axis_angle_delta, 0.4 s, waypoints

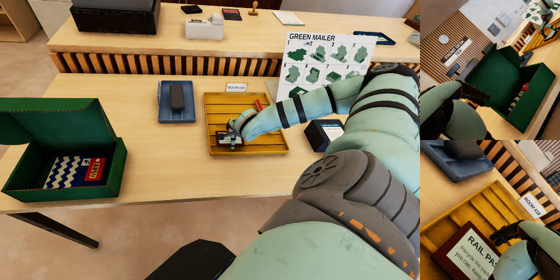R 382 -440 800, 0 0 -100, 80 -60 0, 81, tips 13 -11 103, 18 89 104, 4 90 105. L 431 301 984, 23 -32 -92, -53 75 -40, 81, tips 13 10 103, 17 -89 104, 3 -89 105. Base. Head -41 46. Camera 120 -52 1356, 42 -45 -79, -64 -76 9

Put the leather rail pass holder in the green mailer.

right position: 0.0 0.0 0.0; gripper: 6.6; thumb: 0.0 1.2 0.1; index: 0.0 -1.2 0.1; middle: 0.0 -0.8 0.0
left position: 0.0 0.0 0.0; thumb: 0.0 0.0 0.0; middle: 0.0 0.0 0.0
base: 0.0 0.0 0.0
